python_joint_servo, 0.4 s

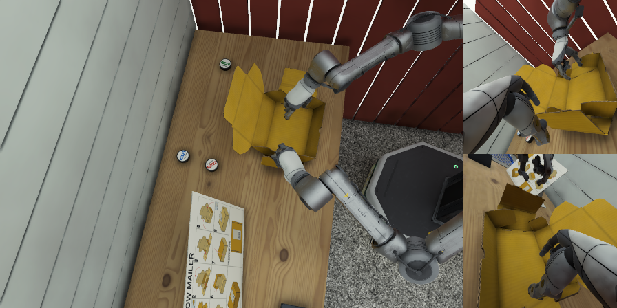R joints 60 6 -57 62 55 -53 -2, 710 145 84, 0 -1 -100, 49 87 0, 42, tips 12 10 134, 17 91 135, 7 47 80, -11 43 71. L joints 16 47 -6 104 66 -54 -27, 670 377 168, 36 -10 -93, -68 65 -33, 20, tips 16 -26 122, 17 -76 124, 7 -47 80, -11 -44 71. Torso joints 781. Base. Camera 570 771 1388, 21 -27 -94, -89 -44 -7
right.servo_j([1.051, 0.109, -0.996, 1.075, 0.954, -0.928, -0.038])
right.gripper.move(0.042)
right.move_thumb(0.012, 0.010, 0.134)
right.move_index(0.017, 0.091, 0.135)
right.move_middle(0.007, 0.047, 0.080)
right.move_ring(-0.011, 0.043, 0.071)
left.servo_j([0.282, 0.814, -0.107, 1.817, 1.144, -0.948, -0.475])
left.gripper.move(0.020)
left.move_thumb(0.016, -0.026, 0.122)
left.move_index(0.017, -0.076, 0.124)
left.move_middle(0.007, -0.047, 0.080)
left.move_ring(-0.011, -0.044, 0.071)
torso.move(0.781)
base.move(0.000, 0.000, 0.000)

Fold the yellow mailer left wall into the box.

right.servo_j([1.026, 0.140, -0.953, 1.211, 0.717, -1.046, 0.354])
right.gripper.move(0.045)
right.move_thumb(0.012, 0.009, 0.133)
right.move_index(0.016, 0.093, 0.135)
right.move_middle(0.007, 0.048, 0.080)
right.move_ring(-0.011, 0.043, 0.072)
left.servo_j([0.288, 0.710, -0.135, 1.878, 0.855, -0.998, -0.148])
left.gripper.move(0.021)
left.move_thumb(0.016, -0.025, 0.122)
left.move_index(0.017, -0.077, 0.124)
left.move_middle(0.007, -0.048, 0.080)
